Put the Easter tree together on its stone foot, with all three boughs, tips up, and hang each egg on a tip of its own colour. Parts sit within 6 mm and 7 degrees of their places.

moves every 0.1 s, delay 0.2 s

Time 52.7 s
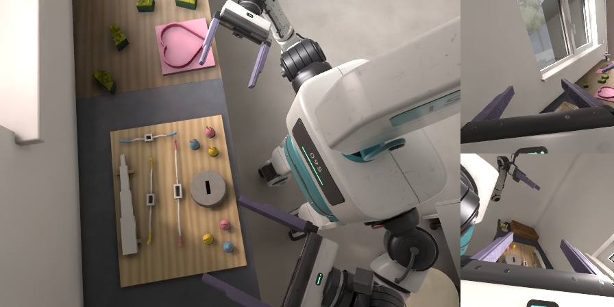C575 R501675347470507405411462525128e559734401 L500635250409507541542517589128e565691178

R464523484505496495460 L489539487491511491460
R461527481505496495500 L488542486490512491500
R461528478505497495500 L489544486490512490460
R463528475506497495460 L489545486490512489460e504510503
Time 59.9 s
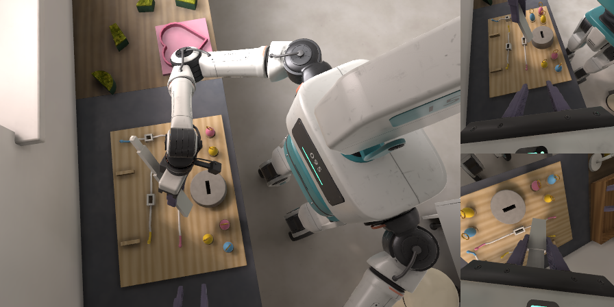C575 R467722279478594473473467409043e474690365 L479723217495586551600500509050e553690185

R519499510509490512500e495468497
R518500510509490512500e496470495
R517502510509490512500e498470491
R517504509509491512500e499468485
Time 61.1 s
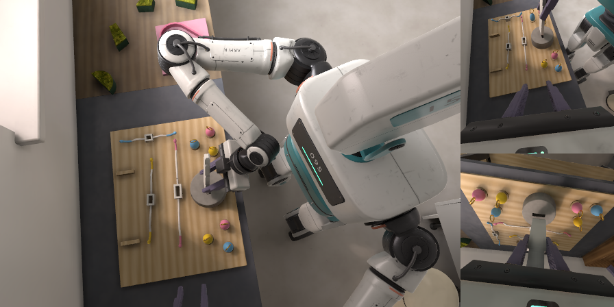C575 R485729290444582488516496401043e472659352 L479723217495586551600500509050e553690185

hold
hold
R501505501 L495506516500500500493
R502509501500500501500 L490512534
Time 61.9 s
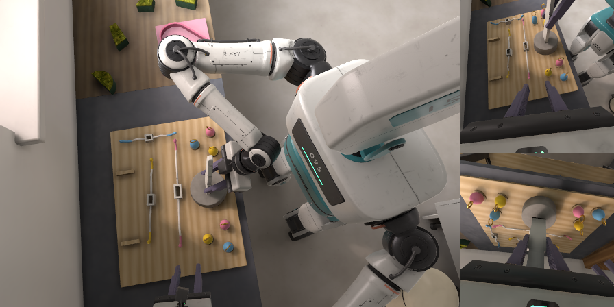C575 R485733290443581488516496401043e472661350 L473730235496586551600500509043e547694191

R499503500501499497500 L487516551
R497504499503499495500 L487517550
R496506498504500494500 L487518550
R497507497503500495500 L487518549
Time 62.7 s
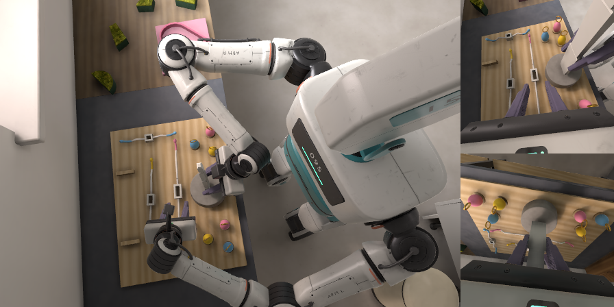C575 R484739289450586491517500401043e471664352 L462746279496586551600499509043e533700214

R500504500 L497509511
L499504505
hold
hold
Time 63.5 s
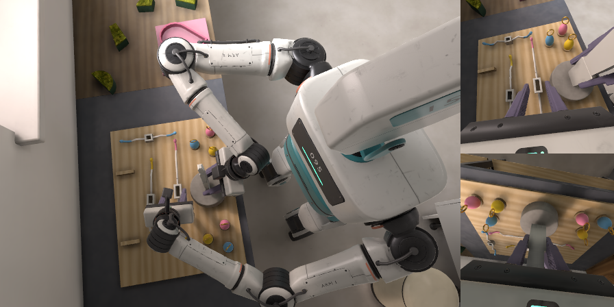C575 R484741289450586491517500401043e471665352 L460750285495586551600500509043e531701219

hold
hold
hold
R505495500
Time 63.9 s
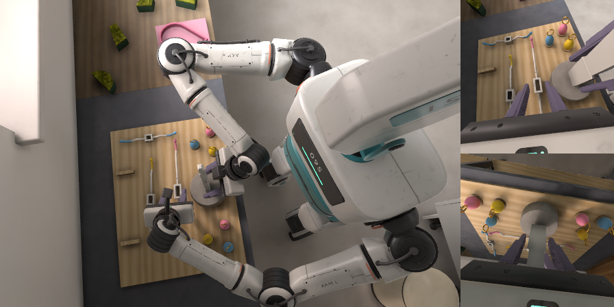C575 R484741289450586491517500401060e471665352 L460750285495586551600500509043e531701219

R513488502
R519482504
R522479504500502500500e502485487
R520479505498505498500e505476491
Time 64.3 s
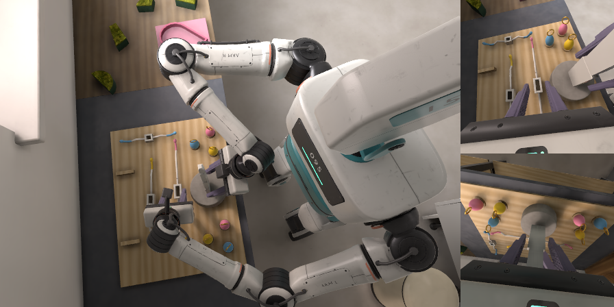C575 R489736290450586491517500401060e472663350 L460750285495586551600500509043e531701219

R515480506496510495500e504477502
R511481507495514493489e502485509 L500506502
R508482508494515492500 L499517505
R505482510494515492500 L499524506
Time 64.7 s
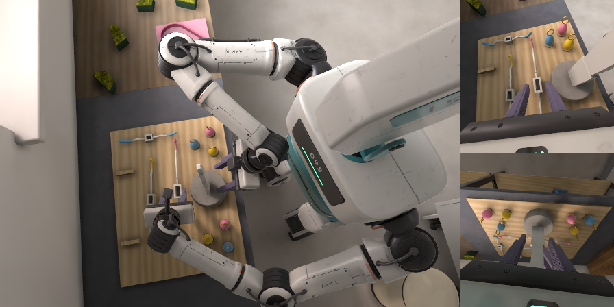C575 R496727293455589493503494400060e473654349 L460751285495586551600500509043e531701219

R502481511494515492500 L499522505
R500481513494515492500 L500515503500500500460
R498481515494515492500 L500506501500500500460
R495482517494515493500 L500501500500499500460
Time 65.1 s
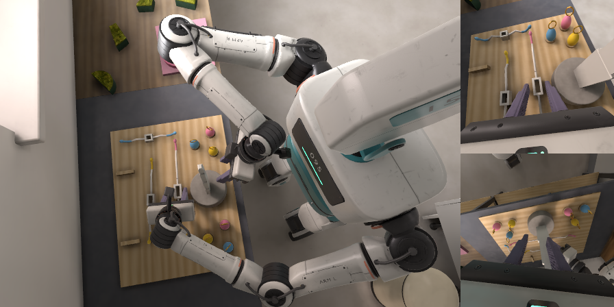C575 R498719298465593493478485403049e474652360 L460760287496586551600500509043e532705222

R491484520494516493500
R487486523495515493500 L500500500500500500465
R484489526495515492500
R481493528494515492500
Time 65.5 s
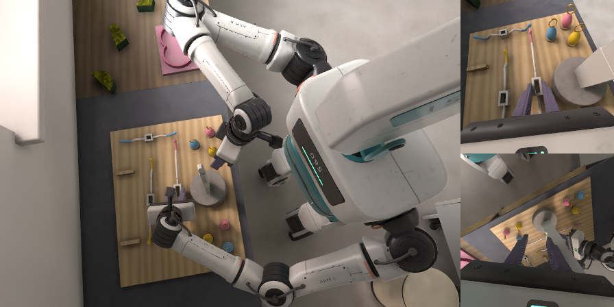C575 R494711307474596492455480413049e477653378 L460760287495586551600500510024e532705222

R479498530494515493500
R477502531495515493500 L500493500
R477505530495515493500 L500482500e499497499
R477508529494516493500 L501470500
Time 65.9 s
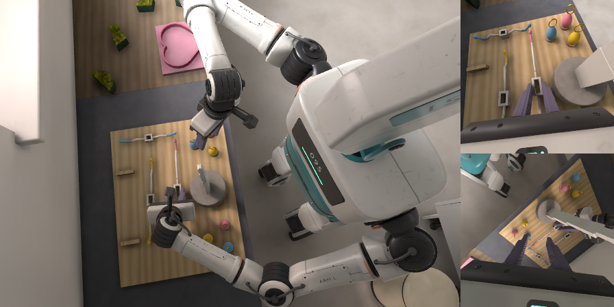C575 R485710320483598488434480428049e486661400 L460759287495586551600500510024e532705222

R478511529494516493500 L504461500
R478512528495515493500 L505454499
R478513527494515493500 L506450499500499500500
R477514526494515493500 L507448499
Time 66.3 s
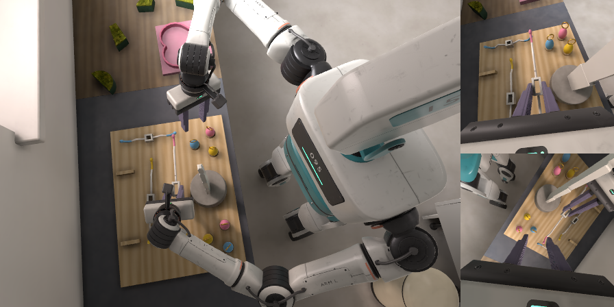C575 R475714332491598482416483448049e499668415 L461742287495586551600500510024e530699219

R476513525494515493500 L507447500
R475512524495515493500 L506446500500499499500
R473512524495515493500 L507447501
R470510524494515493500 L508447501500499500500
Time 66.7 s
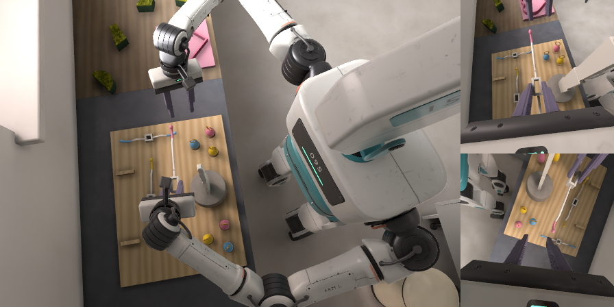C575 R464720344498596474405490470049e508671421 L464719287494586551599500512024e528688216

R468508524495514494500 L509448501
R470505520496512495500 L510448501501499500500e495474505
R476503514497509496500 L512448501
R484501509498505498500 L516449502500499500500e501467499
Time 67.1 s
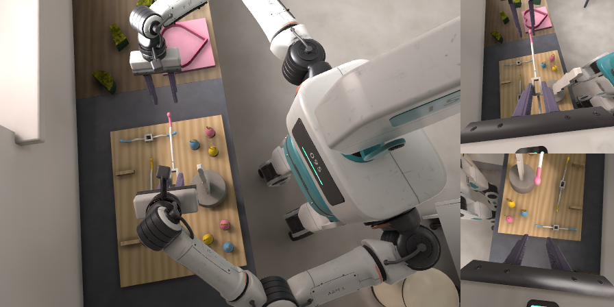C575 R450724354501594466400498491049e509672422 L468695287493586551599500513024e526676217

R493500504 L521451503e505463494
L526460503500499500500e509468488
L531474503e509481486
L527490502501499499500e506496488
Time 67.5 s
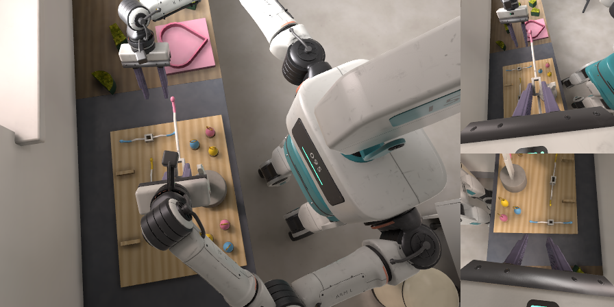C575 R446724356502593464400500496049e507672421 L477674288492586551599501515024e528661215

L516504502e503506491
L507510502
L502507501500500500500
hold
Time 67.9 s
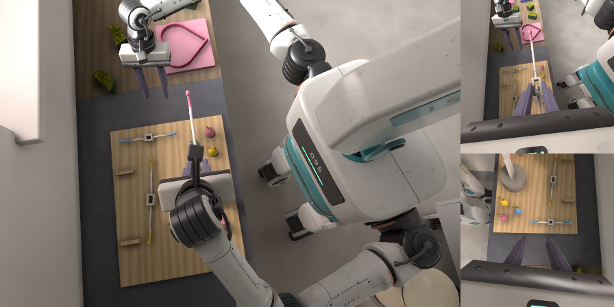C575 R446724356502593464400500496049e507672421 L485673289492585551599500516024e530662210

hold
R499504484500501500504 L500506500500499500500
R497509468 L500512501
R496512458e478498484 L500516500e500504498
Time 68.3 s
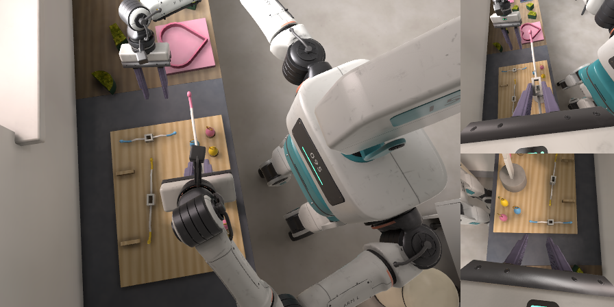C575 R446724354501593464400500496049e506672420 L486675290491586551599500517024e530663210

R495513454 L500520499e502513494
R494513452 L500530499e502524493
R494515452 L499540500
R494515452 L499545500
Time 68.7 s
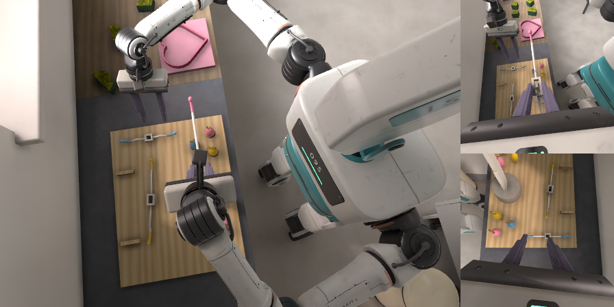C575 R444730334502593465400500496053e495671411 L486685290491586551599500517024e531670207

R495515453 L500544500
R494515453 L501536500
R494515453 L501528500
R494516453 L500522500
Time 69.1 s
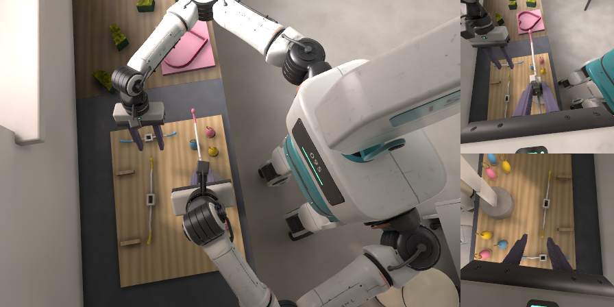C575 R441737312502593465400501496053e484673398 L486703290491585551599500517024e533681204

R494517454 L499521500
R495517457 L500529499
R496517461 L500536500
R497515470 L500535500
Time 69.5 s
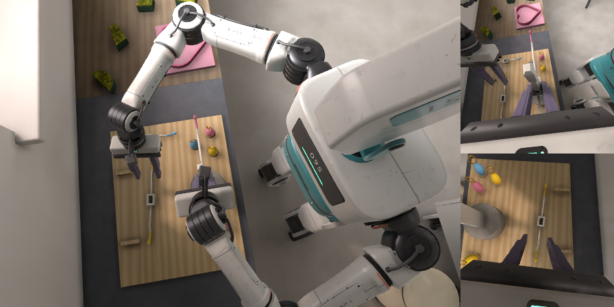C575 R439745292502593465400501496053e475676381 L485715290491586551599500517024e535687202

R497511480 L500529500
R498506490 L500521500
R500503496 L500513500
R500501499 L500507500
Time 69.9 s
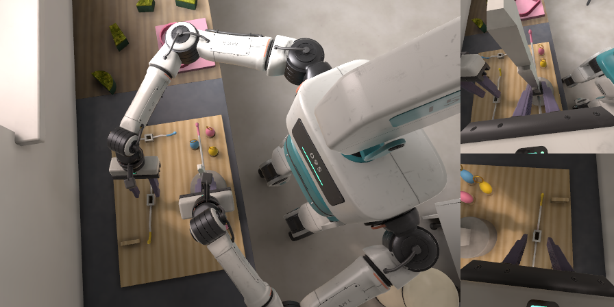C575 R438750282502593464400500496053e473679372 L485728290491586551599500517024e538695202

L500502500
hold
hold
R500509499500499500500 L500501500500500500517
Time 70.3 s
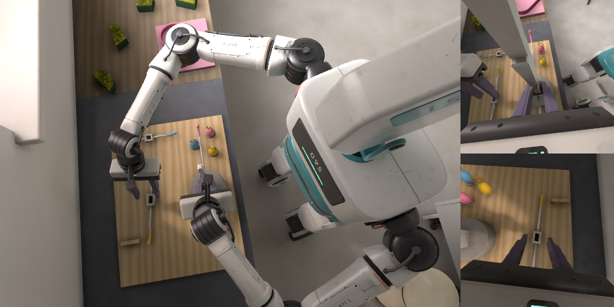C575 R438750282501593464400500497053e473679372 L486729290491586551599500517024e539695202

R500518497e499505494
R500519496
R501514497
R501512498
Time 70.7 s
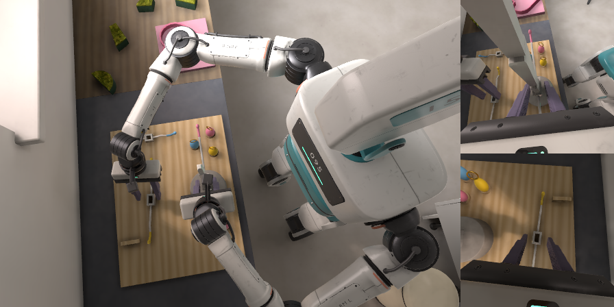C575 R438756281502593464400500496053e473681370 L485729290491586551599500517041e539695201

R500511499
R500507499
hold
R500500500
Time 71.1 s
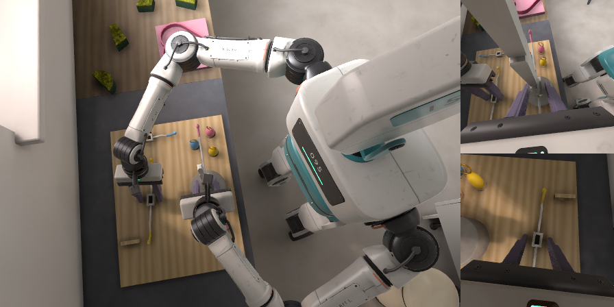C575 R438760280502593464400500496053e473683369 L485729290491586551599500517041e539695201

R500500500500500500460
R500500500500500500460
R500500500500500500460
R500500500500500500460
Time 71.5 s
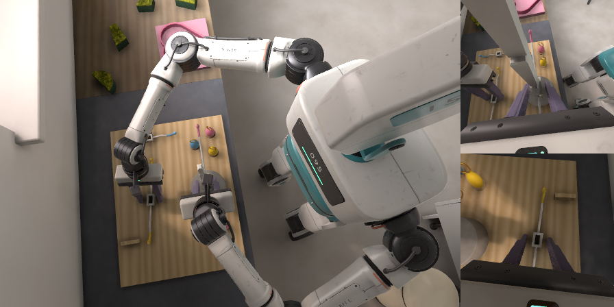C575 R438760280502593464400500496050e473683369 L485729290491586551599500517041e539695201

R500500500500500500472
hold
R500498500 L500499499
R500489500 L501492492
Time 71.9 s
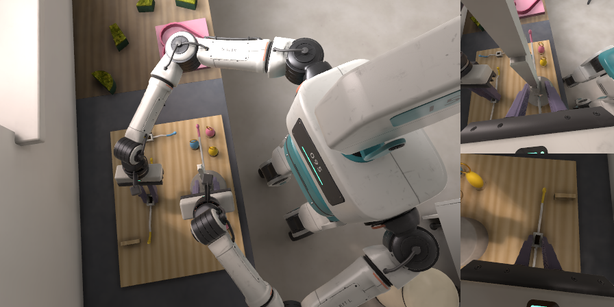C575 R438760280502593464400500496024e473683369 L485729290491586551599500517041e539695201

R501478500 L503484484
R505468501 L504481477500498500500
R510461503500499500500 L503482471499496499515
R515456504 L502486461499491499500
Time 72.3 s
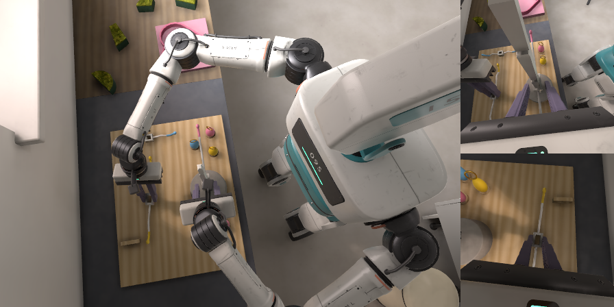C575 R439752280501593464400500496024e473679371 L486724283490586551598501518041e541693197

R518453506500499500500 L501491453499486499500
R519452505 L501496449499485499500
R519452506501498499500e504477510 L499499448498485499500
R519453507e504477508 L498501447498484499500
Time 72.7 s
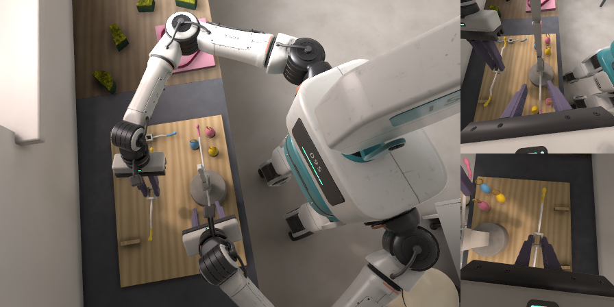C575 R447731283501593464400499495024e474671377 L487719263482586547593500536056e551690186

R519453506e504479506 L498502447498484499500
R520453506500499499500 L497504447498484499500
R521454507500498500500 L497506448498483499500
R521455506 L497507450498484499500
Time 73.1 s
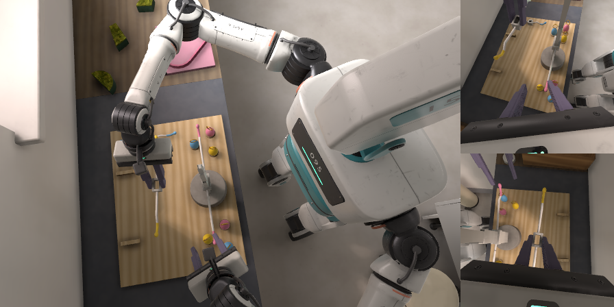C575 R455710286502593464400500493024e476661380 L486720240473588539582500558056e564689178

R523455505500498499500 L497506454499486499500
R525455505 L498506463499489499500
R527457505501498500500 L499505474499492499500
R530459504501498500500e506478498 L499503486
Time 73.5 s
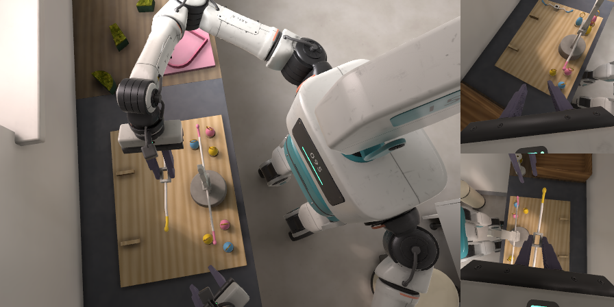C575 R465690288503593464400500490024e478653381 L485723220466589531568500574056e574688173

R532462503500497499500e507479498 L500501496499499500500
R532472501500497499500
R531483500500496500500
R521497499
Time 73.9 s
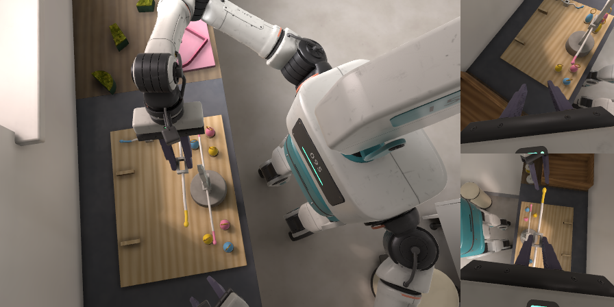C575 R479674290505593465401500486024e481645380 L485724216466589529565500576056e575689173

R510507499
R503508499500499499500
R500504500
R500501500
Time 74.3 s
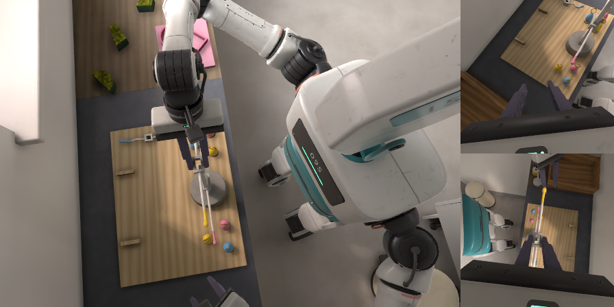C575 R485674289506594465401500483024e481644380 L485724216466589529565500576056e575688173

hold
hold
hold
R500506500
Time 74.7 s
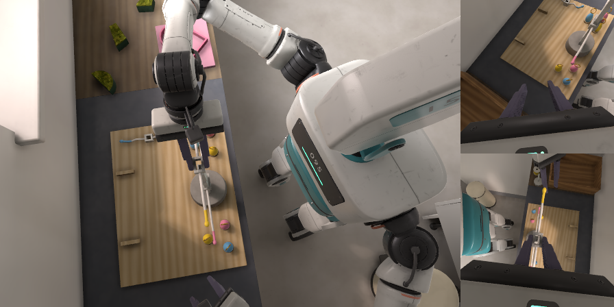C575 R485674289506594465401500483024e481645380 L485724217466589529565500576056e575688173

R501511500
R500515501
R500518501
R500520500
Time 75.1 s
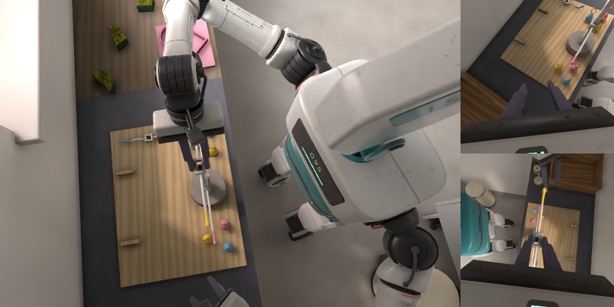C575 R486679289506594465401500483024e480646382 L485724217466589529565500576056e575688173

R500522500
R500522500
R500522500
R500528500e500509507
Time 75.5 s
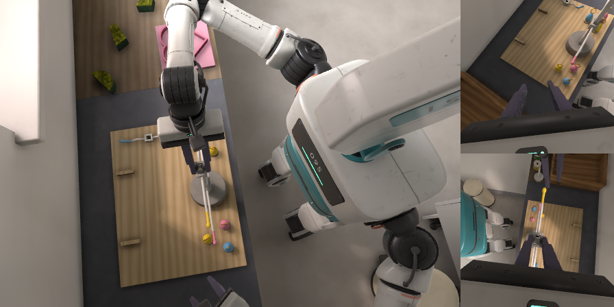C575 R486689289506594465401500483024e480651384 L485724217466589529565500576056e575688173

R499535500
R500534500
R500529500
R500521500
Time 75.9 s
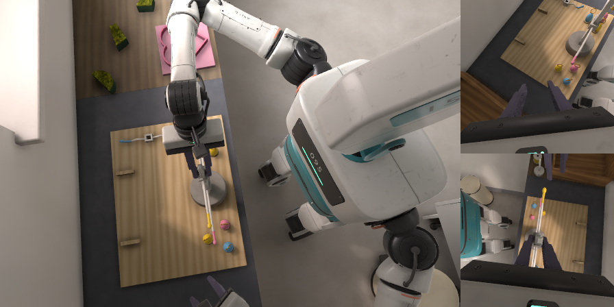C575 R485702289506594465401500483024e479656386 L485724217466589529565500576056e575688173

R500513501
R500506500
hold
hold
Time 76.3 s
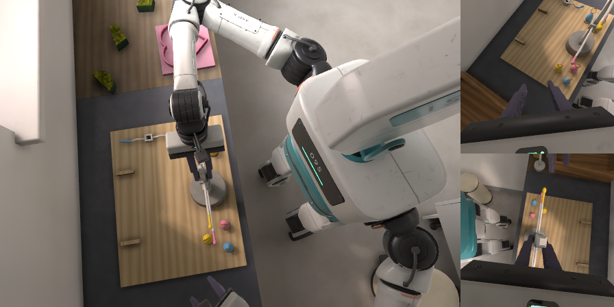C575 R485708290506593465401500483024e479659387 L485724217466589529565500576056e575688173

hold
R500501500500500500517
hold
hold
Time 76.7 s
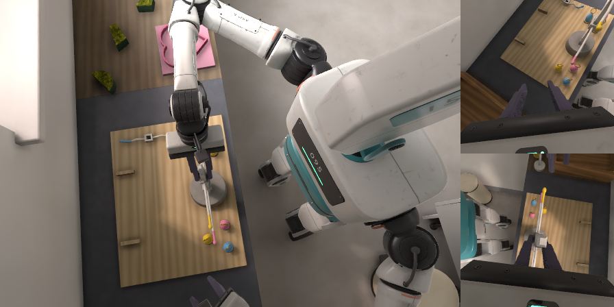C575 R485708290506593465401500483024e479659387 L485724217466589529565500576056e575688173

hold
hold
hold
R500495504
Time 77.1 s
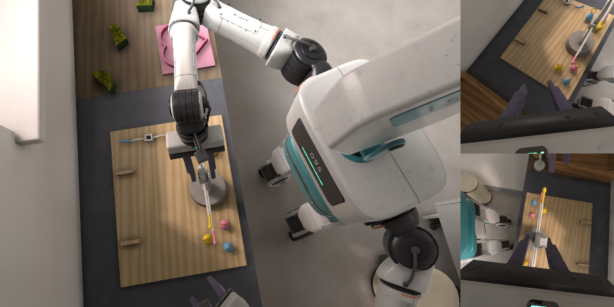C575 R485709289506593465401500483041e479659387 L485724216466589529565500576056e575688173

R498485511
R495479517500502500500
R491479520500505500500
R485485521500510500512
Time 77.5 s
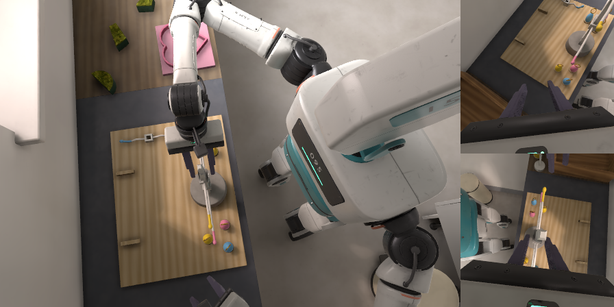C575 R484703294505593465401500485041e481658391 L485724216466589529565500576056e575688173

R478493521500515500500
R474500521500518500500
R473506521500519500500
R472511520500519500500e510504514
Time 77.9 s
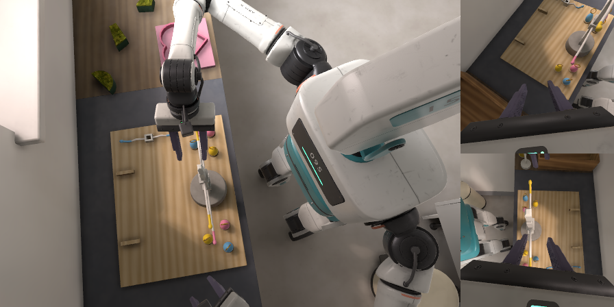C575 R474700304496593464400500509053e486659399 L485724217466589529565500576056e575688173

R473514518500519500500e509504512
R474516517501519500500e507506511
R475519517501519500500e507507511
R476521517500519501500
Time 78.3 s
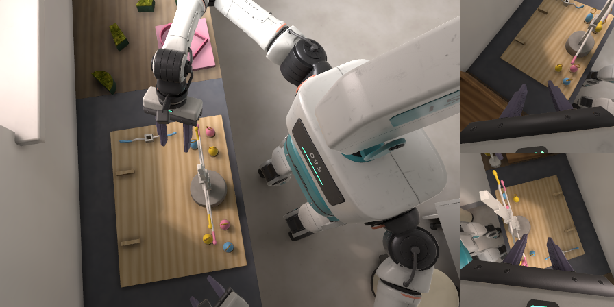C575 R464705311488593466406500534053e490662404 L485724217466589529565500576056e575688173

R478523517500519501500
R479524516500519500500
R480525515500519500500
R481526515500519501500
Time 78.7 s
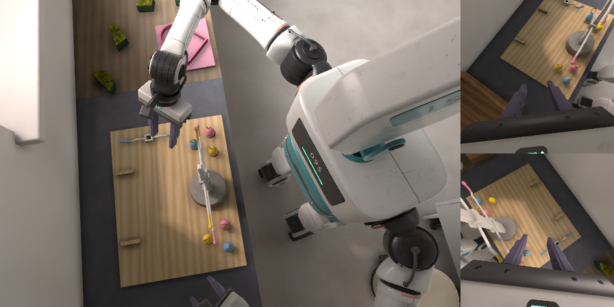C575 R453715319479593471420500560053e492665408 L485724217466589529565500576056e575688173

R482527515500519501500
R483528514500518500500
R483528514500518500500
R484529513500519500500
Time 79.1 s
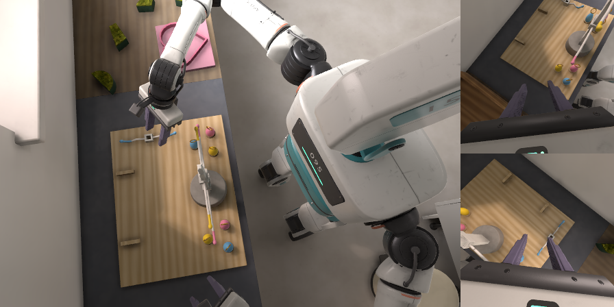C575 R445727325471593479440500580053e493668409 L485724217466589529565500576056e575688173

R484530512500519501500
R485530512500518501500
R487529511500517500500
R488525509500515500500e493504493
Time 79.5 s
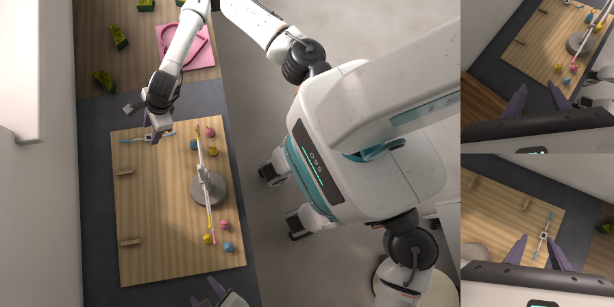C575 R438741331466593488466500594053e492672408 L485724216466589529565500576056e575688173

R492519506500511500500e494501494
R495511503500506501500
R498505502500503501500
hold
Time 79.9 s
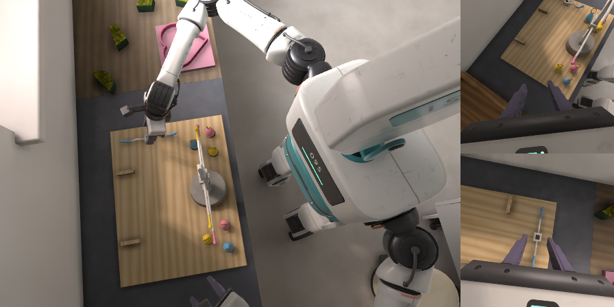C575 R434750334465593493483500598053e489673405 L485724216466589529565500576056e575688173

R500500500
hold
hold
R499509500 L507507509
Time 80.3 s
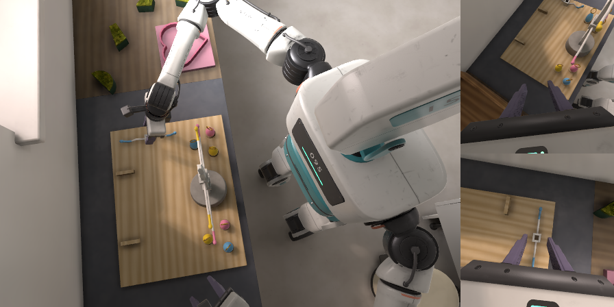C575 R434750334464593494484500599053e489673405 L485724216466589529565500576056e575688173

R498518499500500499500 L515514519499500499500
R498519499 L520519525498500498500
R497515500 L522523528498500497500
R498513500 L523525529498500497500
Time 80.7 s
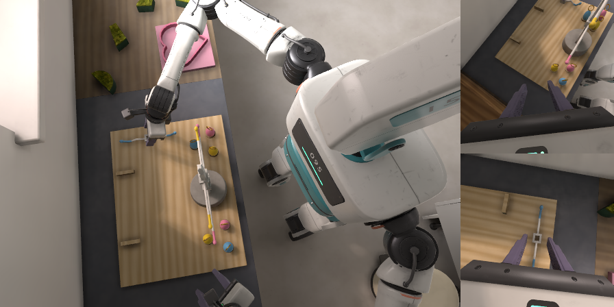C575 R433756334465594494484500599053e488675404 L491729224467590528565500576056e577690173

R499511500501500500460 L523526529498500497500
R499506500501500500460 L520526527498500497500
R499502500500500500460 L515524523498500497500
R500500500 L510520517
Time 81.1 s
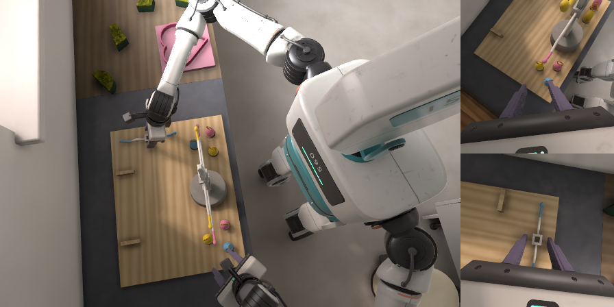C575 R433760334465594495484499599053e487677403 L500740236471592524565500576056e577695174

R501500500500500500468 L506515512
L503509506500500499500
L501503502
L500501500
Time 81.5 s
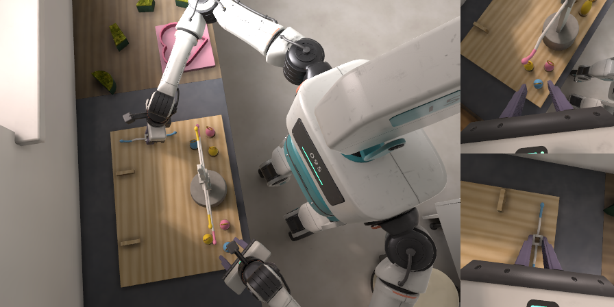C575 R433760334465594495484500599024e487677403 L503747242473593523564500576056e576698176

R500498500
R500489500
R500478499500499500500
R503471496500495500500
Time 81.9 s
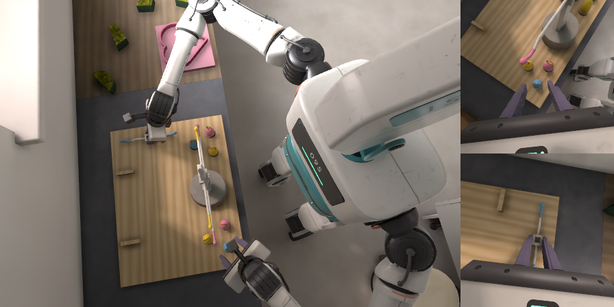C575 R433759334465594494484500599024e488676403 L503747242473593523564500576056e576699176

R507468491500490500500
R511466488500486500500
R512465487500483500500e505488505
R513465486500482500500
